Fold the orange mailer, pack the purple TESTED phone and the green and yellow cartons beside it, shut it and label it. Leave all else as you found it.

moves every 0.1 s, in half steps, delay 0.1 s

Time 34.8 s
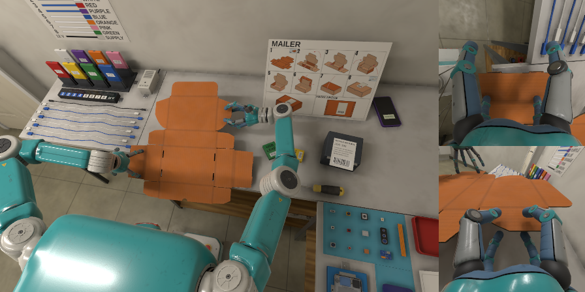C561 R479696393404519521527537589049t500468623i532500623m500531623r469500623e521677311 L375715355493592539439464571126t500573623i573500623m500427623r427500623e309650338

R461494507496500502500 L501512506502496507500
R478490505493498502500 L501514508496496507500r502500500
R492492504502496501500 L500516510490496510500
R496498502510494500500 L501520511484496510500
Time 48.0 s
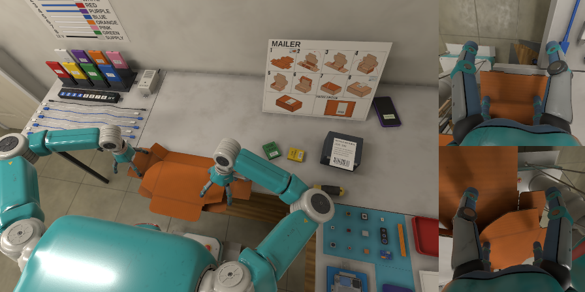C561 R472710324477596485417473451126t500428624i573500623m500573623r427500623e542679294 L377719357488599502440491580126t500573623i573500623m500427623r427500623e314652341

hold
hold
Lm500533506
Lr513500503
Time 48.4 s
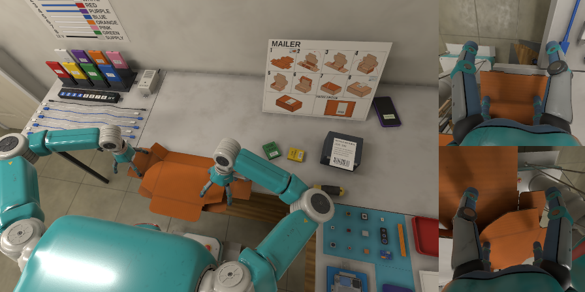C561 R472710324477596485417473451126t500428624i573500623m500573623r427500623e542679294 L377719357488599502440491580126t500573623i573500623m500427623r427500623e314652341

R504516501e495498503
Rr518500504e495494503 L493536499
Re493494499 Le522510508
R504516501e491494498 Lr513500504e522508508
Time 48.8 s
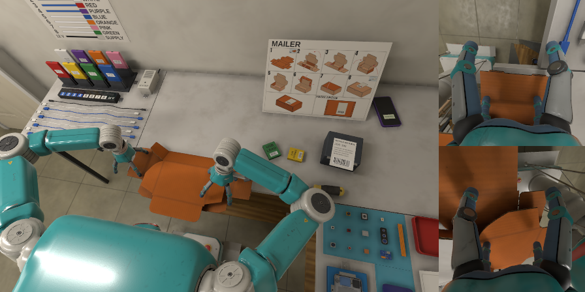C561 R472710324477596485417473451126t500428624i573500623m500573623r428500623e542677293 L377719357488599501440492580126t500573623i573500623m500427623r427500622e314651341

Re493492496 Lr513500505e525504508
Re492490494 Le525504508
Rr517500505e491486492 Le525502508
Re491484492 Lm500533506e526500506
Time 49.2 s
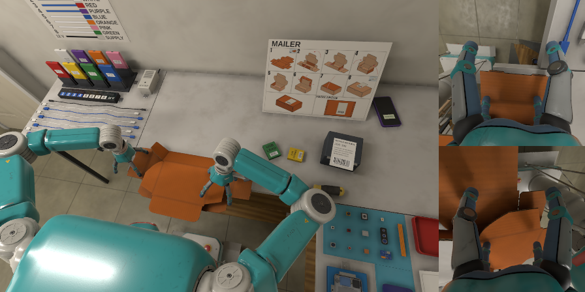C561 R472710324477596485417473451126t500428624i573500623m500573623r428500623e542674291 L377719357488599501441492580126t500573623i573500623m500427623r427500623e315648341

Re491484492 Le527500504
R503518500e489482491 Lm500534506e527500504
Re489480491 Le530498504
R506516499r516500505e489480491 Le530498504
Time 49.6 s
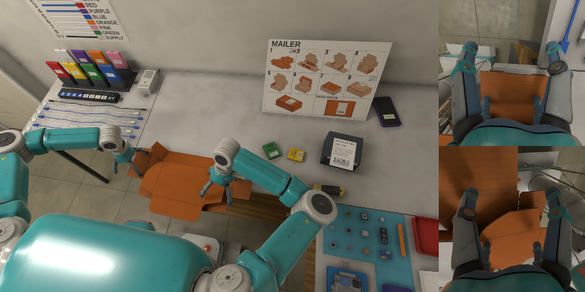C561 R472710324478596484417473451126t500428624i573500623m500573623r428500623e541669289 L377719357488599502441491580126t500573623i573500623m500427623r427500623e317644340

R506516499e489480491 Le530500504
Re488480493 Le532500503
Re488480493 Le532502503
Rr516500505e487480494 Le532502503
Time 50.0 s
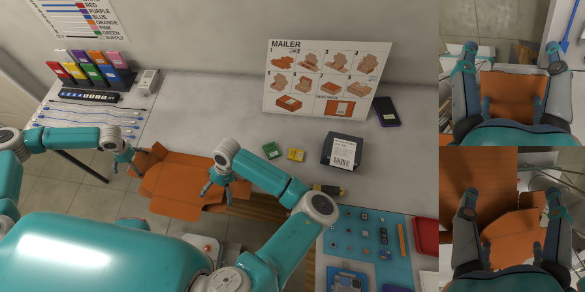C561 R472710324478596484417473451126t500428624i573500623m500573623r428500623e540663287 L377719357488599502441491580126t500573623i573500623m500427623r427500623e318639339

Rr515500505e487480494 L493536499e533502501
R506514499e487480494 Le533502501
Re487482497 Le533504501
Re488486498 Lm500535506e530506501
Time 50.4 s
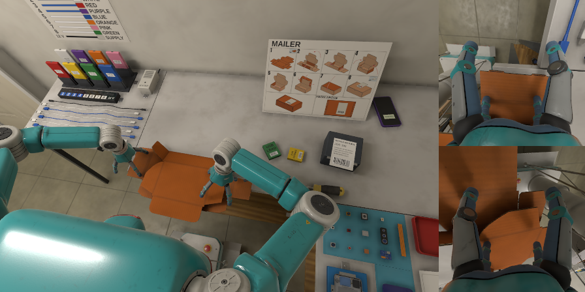C561 R472710324478596484417473452126t500428624i573500623m500573623r428500624e538658285 L377719357488599502441491580126t500573623i573500623m500427623r427500623e320636338

Re488488498 Le530510501
R504512501r514500504e490492500 L493534499e530512501
Re492494501 Le529514503
hold
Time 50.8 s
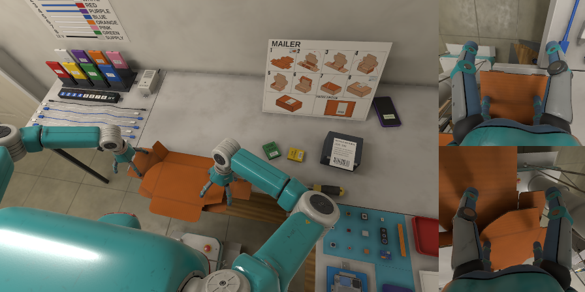C561 R472710324478596484417473452126t500428624i573500623m500573623r429500624e537655284 L377719357488599502441491580126t500573623i573500623m500427623r427500623e321634338

hold
Rr513500504
Lr512500505
Rr512500503
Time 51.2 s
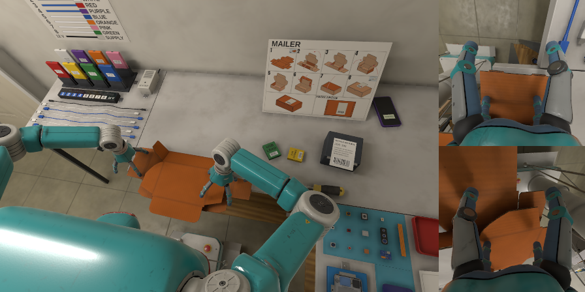C561 R472710324478596483417473452126t500428624i573500623m500573623r429500624e537655284 L377719357488599502441491580126t500573623i573500623m500427623r428500623e321634338

Lm500536506
hold
Rr511500503
Lr511500503
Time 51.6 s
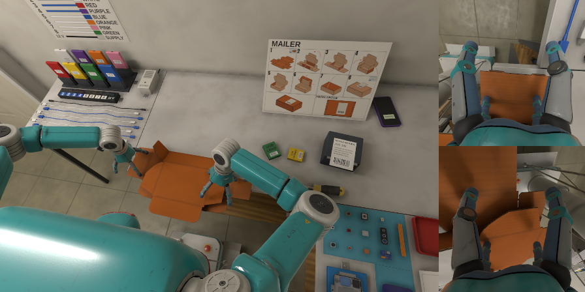C561 R472710324478596483417473452126t500428624i573500623m500573623r428500623e537655284 L377719357488599502441491580126t500573623i573500623m500427623r428500624e321634338

hold
hold
R506502502489506504500 L499530502502510517500r511500503
R505496504481512513500r510500504 L503524505503520515500r511500503
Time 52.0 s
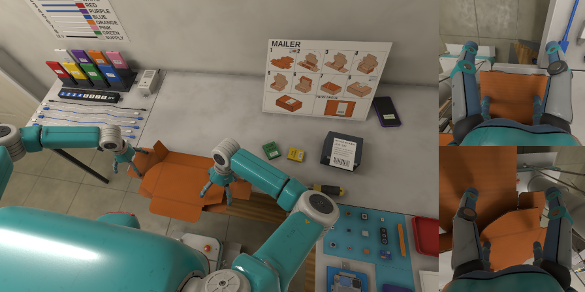C561 R472710324478596483417472452126t500428624i573500623m500573623r428500623e537655284 L377719357488599502441491581126t500573623i573500623m500427623r428500624e321633338

R502486504471518526500 L503524503
R497474503466526534500r508500503 L498526499501506514500r507500502
R492466504468534541500r506500502 L494526498r505500501
R491460505470540545500r503500501 Lm500534505r505500502
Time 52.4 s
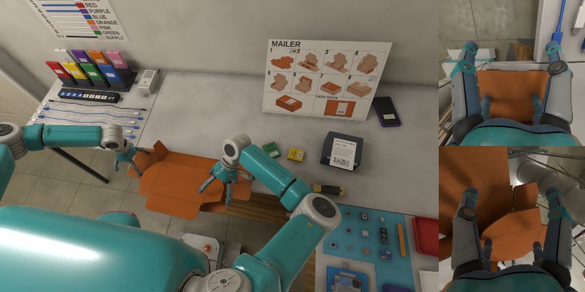C561 R471706324454584470420447472126t500428624i573500623m500573623r435500626e538658280 L378718358487599503449491585126t500573623i573500623m500429624r431500624e323633339

R491458511472544544500r500500499 Lm500533505r504500502
R490454518474544541500r497500499 Lr504500502
R491452526473544540500r495500498 Lm500532505r503500501
R492450535468544536500r493500498 Lm500531505
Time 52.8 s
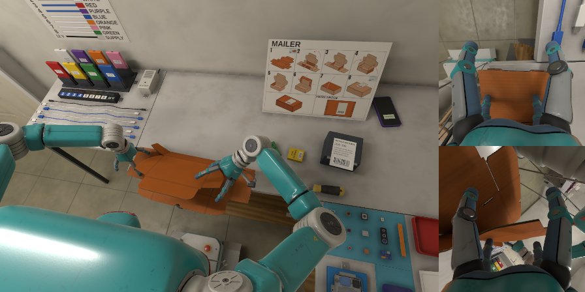C561 R469696326422558476439421508126t500428624i573500623m500573623r434500626e540663272 L378718358487599503448491585126t500573623i573500623m500430624r431500624e323633339

R493450543463542529500r494500498 Lr502500501
R495450550461540522500 Lm500530505
R503454557461540519500 Lm500529505r501500501
R513460557463540516500
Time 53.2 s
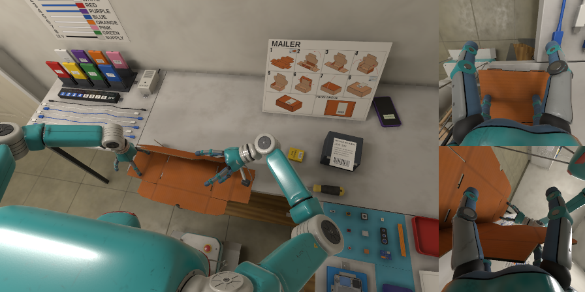C561 R467684336407536491464419546126t500428624i573500623m500573623r428500624e538664272 L378718358487599503448491585126t500573623i573500623m500430624r430500624e323633339

R526474553466540516500 Lm500528505r499500500
R541486547469538516500
R555494537473540514500e516496474 Lm500527505r498500499
R561496530478542511500
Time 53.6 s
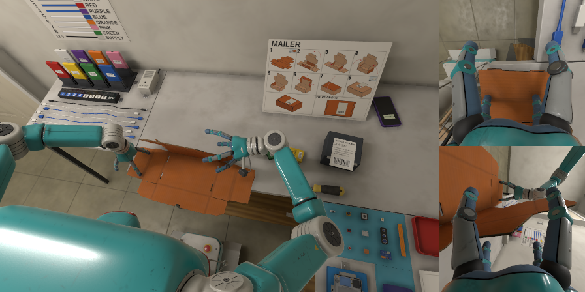C561 R474679347404524512491431572126t500428623i573500623m500573623r428500624e540664269 L378718358487599503448491585126t500573623i573500623m500430624r430500625e323633339

R560498518485540506500 Lm500526505r497500499
R552500509490534502500 Lr497500499
R532500505494522501500 Lm500525505r496500498
Lm500524505
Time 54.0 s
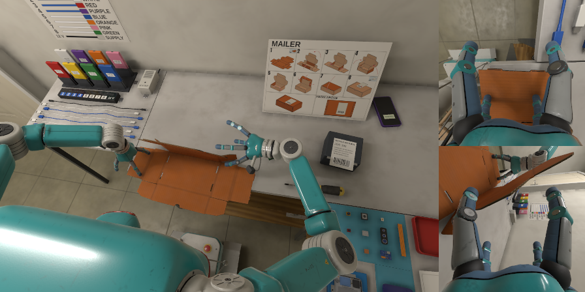C561 R486679351409523535515439578126t500428623i573500623m500573623r428500624e545663260 L378718358487599503448491585126t500573623i573500623m500430624r430500624e323633339

Lr496500498
Lm500523505r495500498
R498500499501498498500 Lm500522505
R496506483509496495500
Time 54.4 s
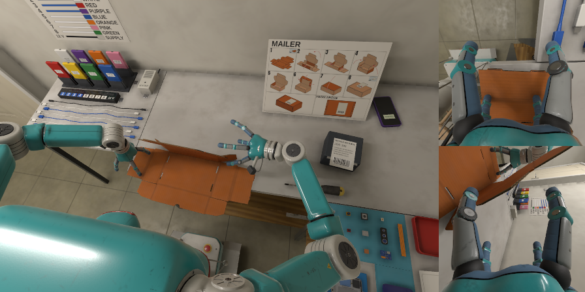C561 R487679351410523537516439578126t500428623i573500623m500573623r428500624e545663260 L378718358487599502449492585126t500573623i573500623m500430624r429500623e323633339

R492514465518496491500 Lm500521505r495500499
R489518450525494489500 Lr496500499
R485520446531492487500 Lm500520505
R464518455529492487500
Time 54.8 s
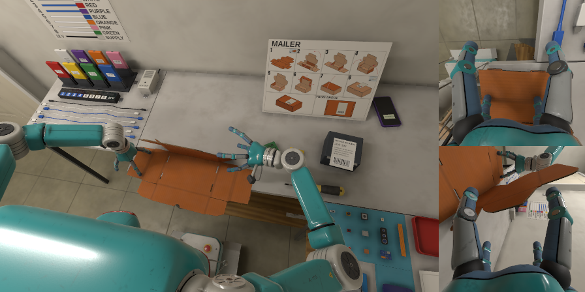C561 R485682343410524537509427568126t500428623i573500623m500573623r428500624e545667250 L378718358487599501449492586126t500573623i573500623m500430624r425500622e323633339

R439514473522492489500e488516483 Lm500519505r500500499
R419508501512496495500e483516514 Lr500500499
R411500523502498501500 Lm500518504r501500500
R430494538488500505500
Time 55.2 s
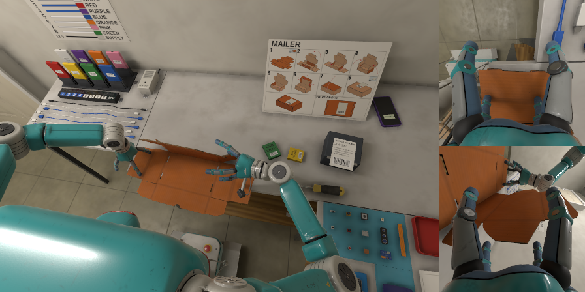C561 R471685339410524536502418558126t500428623i573500623m500573623r428500624e541671252 L378718358486599501449492586126t500573623i573500623m500430624r425500622e324633339

R456490550477500509500 Lm500517504r502500501
R484488551469500513500 Lr502500502
R503490547466500513500 Lm500517505r503500502
R510494545464500515500 Lm500517505
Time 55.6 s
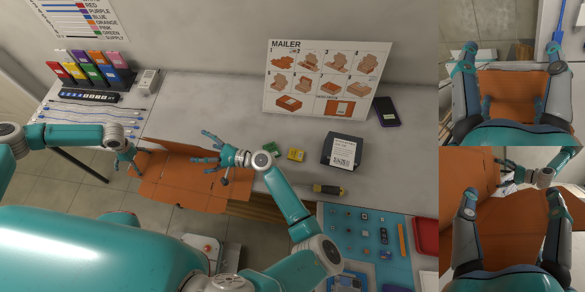C561 R464682349408523532508430571126t500428623i573500623m500573623r428500624e537669265 L378718358486599502449492586126t500573623i573500623m500429624r425500622e323633339

R510496545466500516500 Lm500516505
R509498539471500513500 Lr503500501
R507500532477500509500 Lm500516505
R505500525481500508500 Lm500515504
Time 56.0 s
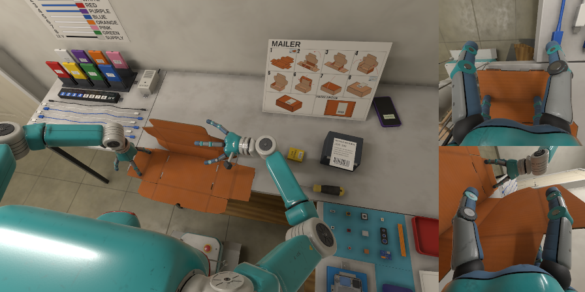C561 R466681357406521527513450585126t500428623i573500623m500573623r428500624e534667273 L378718358487599502449492586126t500573623i573500623m500429624r426500623e323633339

R505500519485502506500 Lr504500501
R501500511
R502500501499500502500 Lr504500502
R513500487507498498500 Lm500515505
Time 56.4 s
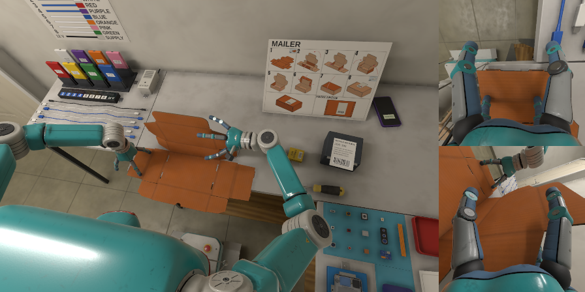C561 R467681360405520526516457589126t500428623i573500623m500573623r428500624e533666275 L378718358487599502449492586126t500573623i573500623m500428623r426500622e323633339

R527498473515500494500 Lr505500502
R547496461518502491500e536496450 Lm500514505r505500502
R563494458518504491500e543490442 Lm500514504
R560490464514508493500
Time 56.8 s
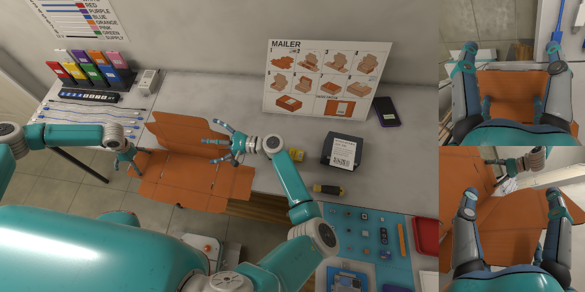C561 R475681354407521529514448584126t500428623i573500623m500573623r428500624e540666265 L378718358487599502449491586126t500573623i573500623m500428624r426500623e323633339

R550488474511512493500 Lr505500502
R538488482508512494500 Lm500513504
R530490489505510497500 Lr506500502
R517492496503506500500
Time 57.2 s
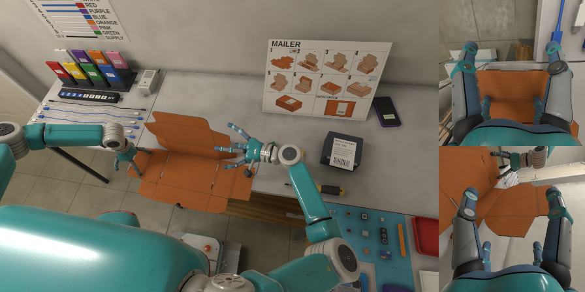C561 R485679348411523538518440578126t500428623i573500623m500573623r428500624e546664256 L378718358487599502449491586126t500573623i573500623m500428624r426500623e323633339

hold
Lm500512504r506500503
hold
R503500500501502498500 L491522495r507500503
R523502501503510497500 L491508495
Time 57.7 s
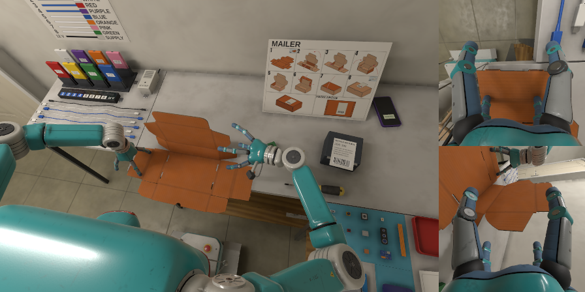C561 R487679348411523540519440577126t500428623i573500623m500573623r428500624e546664254 L378718358487599502449491586126t500573623i573500623m500428624r426500623e323633339

R543504499505516491500 L491492495
R540506492510508482500 L493490496m500511503
R524510483513496472500 L497492497m500507502
R512514482513488469500 L498478499502502501500m500501500r497500499
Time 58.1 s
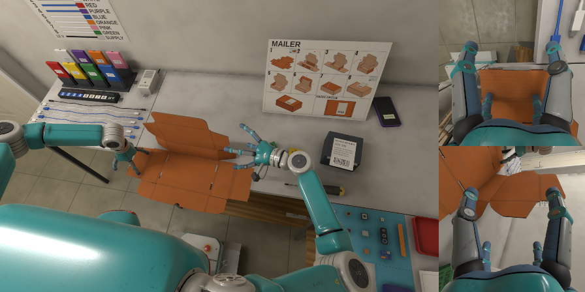C561 R494680347417529547518434573126t500428623i573500623m500573623r428500624e549661249 L377717358483599503449488585123t500573623i573500623m500437626r432500625e324632339

R507516479513484469500 L503460500500502497500m500497499r495500498
R502514478513482469500e516474503 L521456497499502494500m500491497
R501514480513482469500 L543464489499502494500m500490497
R500514482511482470500 L557478485
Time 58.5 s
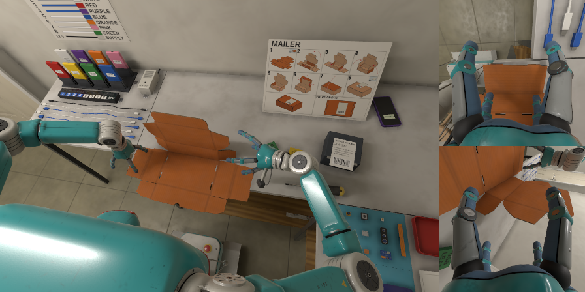C561 R496684343420544541493425566126t500428623i573500623m500573623r428500624e553656249 L380710357486599503450490586126t500573623i573500623m500433625r428500624e324628340

R498514480510480469500 L564488485
R498512480510480469500 L564494485
R498514480513482469500 L565496484
R497514479511482470500 L565500484
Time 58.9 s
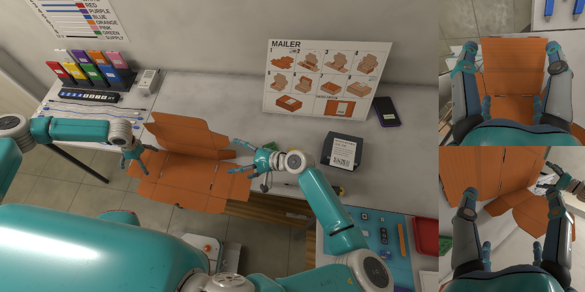C561 R496688339427559534466425557126t500428623i573500623m500573623r428500624e555652250 L394708354486599503450490586126t500573623i573500623m500428624r428500623e336631343

R495512481511480470500 L565502484
R495512481511480470500 L564510485
R495514481511482470500 L557518485
R491514480511482470500 L536528488
